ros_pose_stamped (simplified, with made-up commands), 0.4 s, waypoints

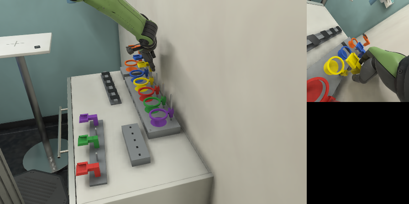R 332 -661 135, 21 -27 -94, 82 57 2, 17, tips 16 24 124, 15 69 125, 6 43 69, -10 41 62. Base. Camera -638 -935 602, 81 22 -54, 26 -97 0
pose: {position: {x: 0.3323, y: -0.6605, z: 0.1353}, orientation: {x: 0.459, y: 0.871, z: -0.070, w: 0.159}}
gripper: {position: 0.0169}
thumb: {thumb_x: 0.0156, thumb_y: 0.0245, thumb_z: 0.1241}
index: {index_x: 0.0152, index_y: 0.0692, index_z: 0.1254}
middle: {middle_x: 0.0061, middle_y: 0.0435, middle_z: 0.0686}
ring: {ring_x: -0.0099, ring_y: 0.0412, ring_z: 0.0617}
base: {forward: 0.0000, left: 0.0000, turn_left: 0.000}

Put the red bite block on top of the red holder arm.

pose: {position: {x: 0.3322, y: -0.6605, z: 0.1439}, orientation: {x: 0.450, y: 0.879, z: -0.059, w: 0.148}}
gripper: {position: 0.0189}
thumb: {thumb_x: 0.0154, thumb_y: 0.0227, thumb_z: 0.1241}
index: {index_x: 0.0152, index_y: 0.0711, index_z: 0.1253}
middle: {middle_x: 0.0061, middle_y: 0.0428, middle_z: 0.0732}
ring: {ring_x: -0.0099, ring_y: 0.0403, ring_z: 0.0653}
